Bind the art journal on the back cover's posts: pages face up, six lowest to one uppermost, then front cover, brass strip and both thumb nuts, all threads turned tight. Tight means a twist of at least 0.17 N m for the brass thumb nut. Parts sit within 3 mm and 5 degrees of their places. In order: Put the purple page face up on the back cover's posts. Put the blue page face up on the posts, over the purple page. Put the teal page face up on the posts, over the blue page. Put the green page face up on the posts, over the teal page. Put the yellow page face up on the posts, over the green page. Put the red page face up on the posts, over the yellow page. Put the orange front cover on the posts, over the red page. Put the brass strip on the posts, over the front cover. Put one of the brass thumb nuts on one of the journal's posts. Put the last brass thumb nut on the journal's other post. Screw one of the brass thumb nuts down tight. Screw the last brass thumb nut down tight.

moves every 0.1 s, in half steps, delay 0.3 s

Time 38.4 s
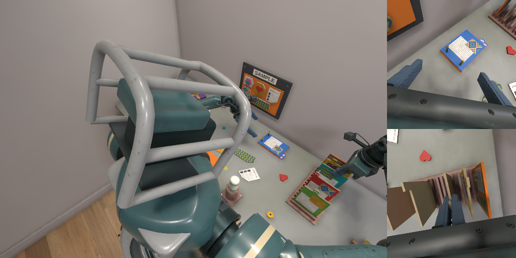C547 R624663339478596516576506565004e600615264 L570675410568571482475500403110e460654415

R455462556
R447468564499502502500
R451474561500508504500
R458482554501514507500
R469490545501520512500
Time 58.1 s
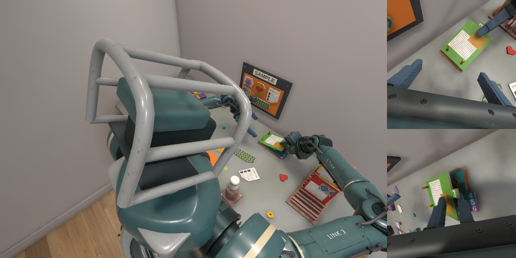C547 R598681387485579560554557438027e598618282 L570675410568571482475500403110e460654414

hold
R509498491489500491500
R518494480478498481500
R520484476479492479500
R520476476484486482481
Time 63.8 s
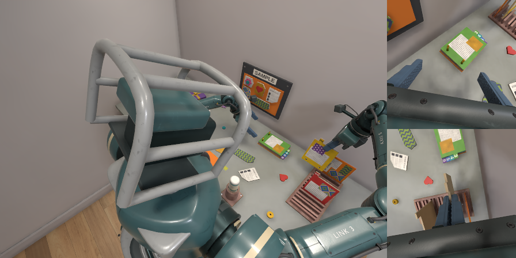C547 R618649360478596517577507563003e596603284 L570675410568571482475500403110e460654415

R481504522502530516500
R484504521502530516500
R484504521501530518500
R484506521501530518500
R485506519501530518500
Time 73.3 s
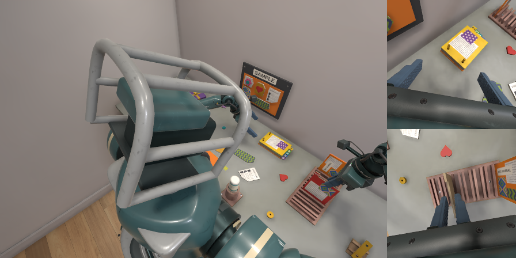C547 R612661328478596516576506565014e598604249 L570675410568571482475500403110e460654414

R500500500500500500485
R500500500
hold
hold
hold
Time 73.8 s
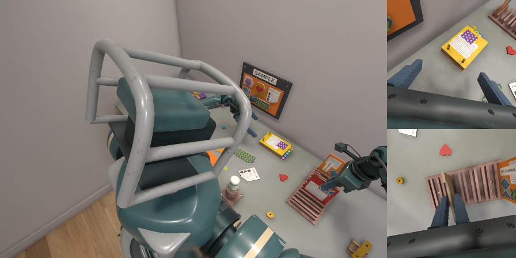C547 R612664328478596516576506565008e598605249 L570675410568571482475500403110e460654414

hold
R498478505
R492458512
R482454525
R469458539e501476531
R456462555e501472542
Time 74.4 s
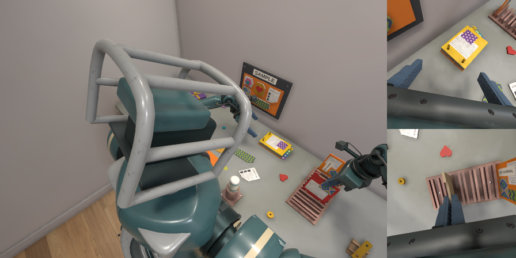C547 R611660329478596516576506565003e598605249 L570675410568571482475500403110e460654414

R449468565500502500500
R453476565500508504500
R463482558501512507500
R475490550501518512500 L500500500
R487496543501524513500
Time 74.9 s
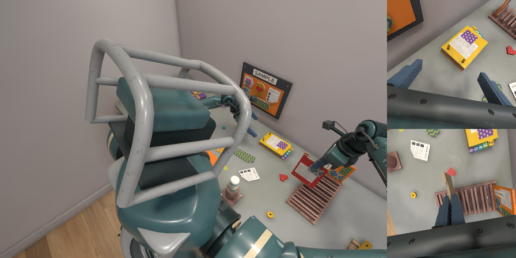C547 R600650342478596516577507564003e598599258 L570675410568571482475500403110e460654414

R493500539502528516500
R499504537503530517500
R502506534503530517500
R502504534502530516500
R500504533501532518500
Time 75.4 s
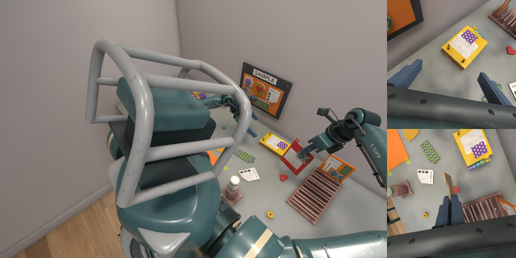C547 R595648355470593522587517547003e598598268 L570675410568571482475500403110e460654414

R500506533501532518500e499504513
R500508533502530516500
R501508531502530516500
R502508529503530519500
R502508529503530519500
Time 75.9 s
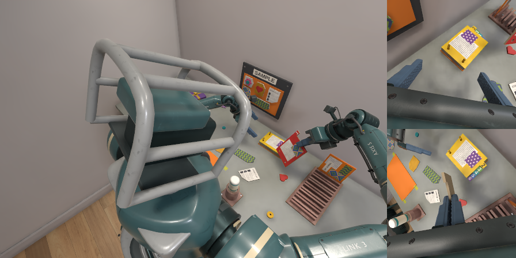C547 R596650363464587532593530523003e598601272 L570675410568571482475500403110e460654414

R501508531502530516500
R502512529502532516500
R503512528502530516500
R504512526501530518500
R503514528501530518500
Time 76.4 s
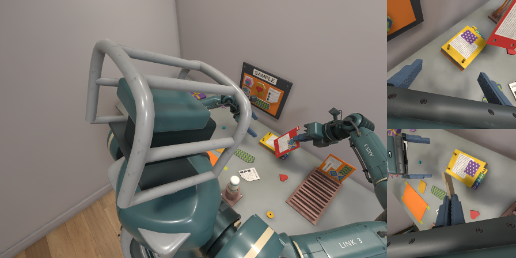C547 R596652373461580546588547494003e598604275 L570675410568571482475500403110e460654415

R504514526502530516500
R503514523502530516500
R503516523501532518500
R503516523501532518500
R502514525502530516500
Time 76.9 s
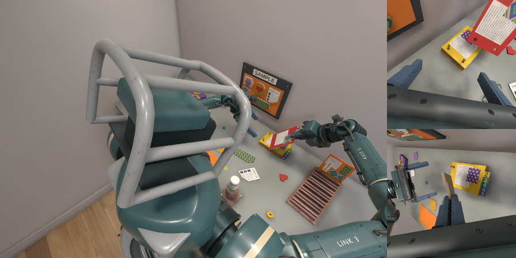C547 R597656380463573558574561470003e599608276 L570675410568571482475500403110e460654415

R504514526503530517500
R505516522502528516500
R503510512500518511500
R500502504
hold
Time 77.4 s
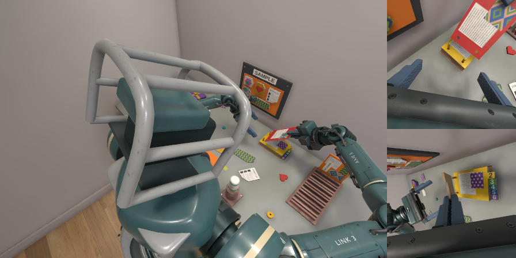C547 R598660387470566569551572453003e599610277 L570675410568571482475500403110e460654415

hold
R491504509501500498500
R482510516502502496500
R483516514e497494512
R491514509
R498514504
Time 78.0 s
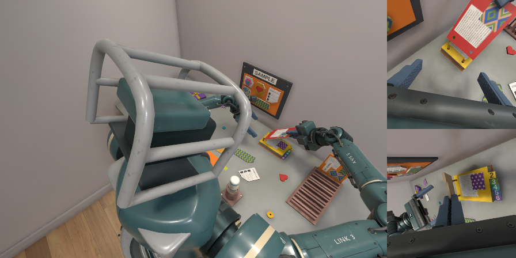C547 R597661389472565570546573450003e598611278 L570675410568571482475500403110e460654415

R501516498
R505514494
R508514493
R509516491
R509518491
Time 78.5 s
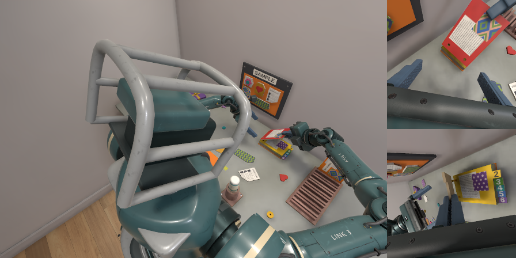C547 R595665391473565570547573450003e598611280 L570675410568571482475500403110e460654415

R509520491501500498500
R508520493
R506522492498500499500
R506522492495500496500
R504524495491500491500
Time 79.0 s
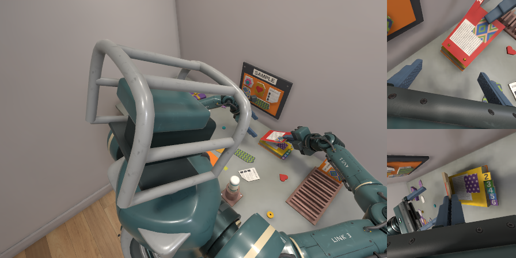C547 R597670388473565571547573450003e598614278 L570675410568571482475500403110e460654415

R503524499485500489500
R500526500481500483500
R497526501480500482500
R500516500486500487500
hold
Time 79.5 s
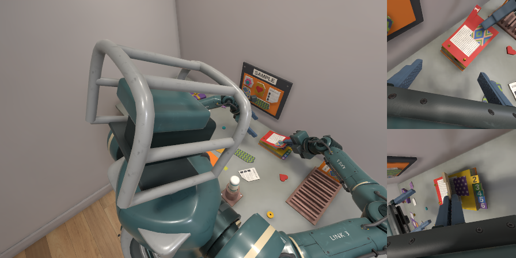C547 R598676387477571566551567446003e598614280 L570675410568571482475500403110e460654415

R500500500498500499500
hold
hold
hold
R503500497500500500530
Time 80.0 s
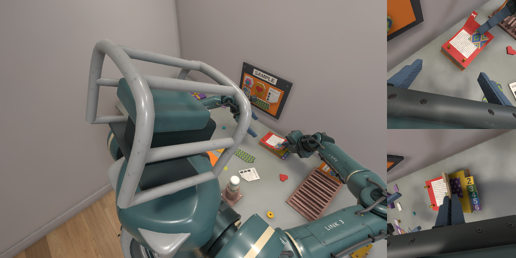C547 R598680387484579559557556440003e596609285 L570675410568571482475500403110e460654415

R505498494
hold
hold
hold
hold
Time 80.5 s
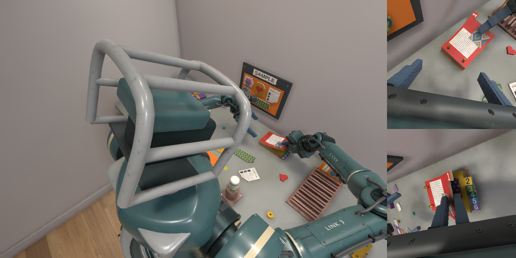C547 R599680386484580558557556439017e596609285 L570675410568571482475500403110e460654415

hold
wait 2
Re504522491
Re507538485
Re506536487
Re503536488 Le500500500
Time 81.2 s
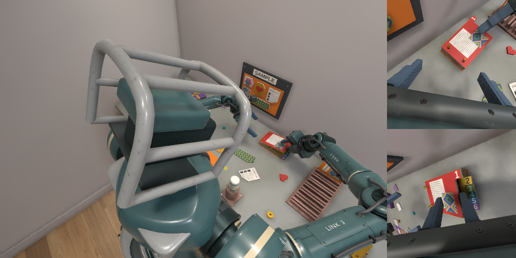C547 R599679386484580559557556439033e596609285 L570675410568571482475500403110e460654415

Re501536487
hold
hold
hold
hold
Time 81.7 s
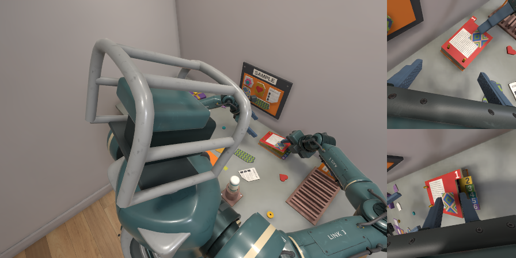C547 R599679386484580558557556439033e598619281 L570675410568571482475500403110e460654414

R509498491489500491500
R518494480480500480500
R525482474480502476500
R528472467486504474540
R533456460491504472540
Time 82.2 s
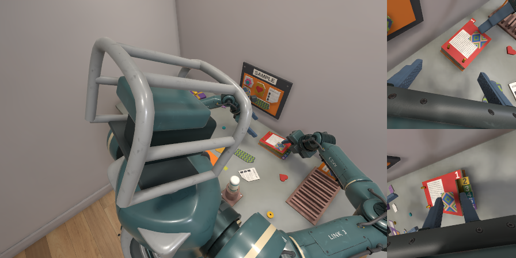C547 R600679385488583554559550437033e598618282 L570675410568571482475500403110e460654414

R538446456496506470540
R543440449500508467540
R545442444501506468540
R550444437503506469540
R551452435502506470539
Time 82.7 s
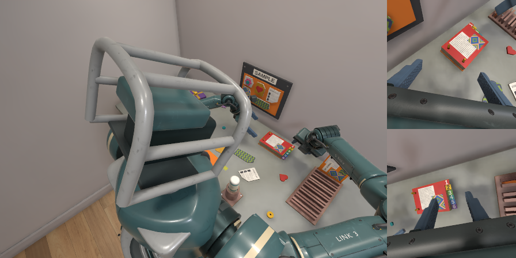C547 R609668374514587546566526430058e598604277 L570675410568571482475500403110e460654414

R552466433502506470500
R553484432502506472500
R554508434501506474500
R551524440502506477500
R532520464502504486500
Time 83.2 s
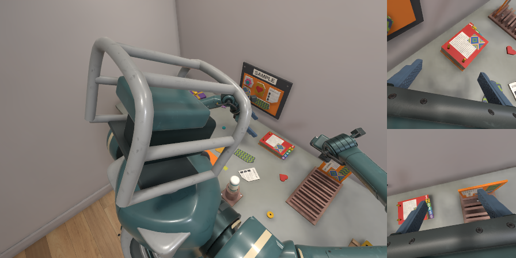C547 R623656357542578547567508426103e598596259 L570675410568571482475500403110e460654414

hold
hold
hold
R505512504
R507524508
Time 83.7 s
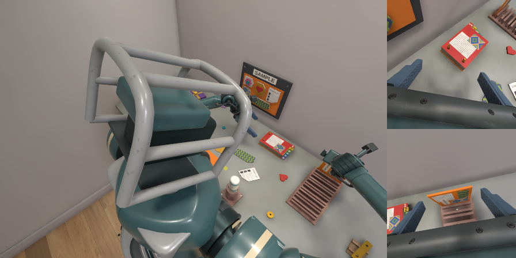C547 R632659347554570547565500424110e598601248 L570675410568571482475500403110e460654414

R509530509
R509530509e503508517
R508528510e503504519
R507526510
R505518504
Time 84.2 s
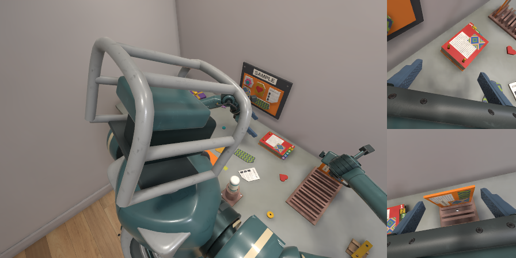C547 R634664348554570547565500424110e598603251 L570675410568571482475500403110e460654414

hold
hold
R498500499500500500479
R500500500
hold
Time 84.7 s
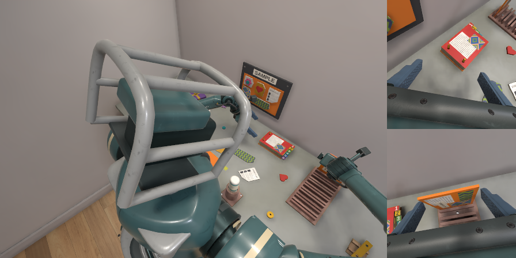C547 R635668350554570546565500424110e599604254 L570675410568571482475500403110e460654415

hold
hold
hold
R500500500500500500495
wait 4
R497480501499500502500
R497462503500502504500
R491462505500506509500
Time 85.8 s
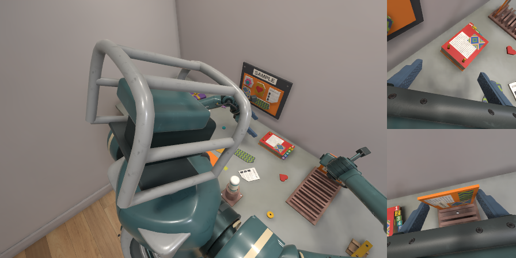C547 R635668350554570546565500424092e599604254 L570675410568571482475500403110e460654415

R485476509501512513500
R480488515500516520500
R475500517501518527500
R472502518503520528500
R472506518503522528500
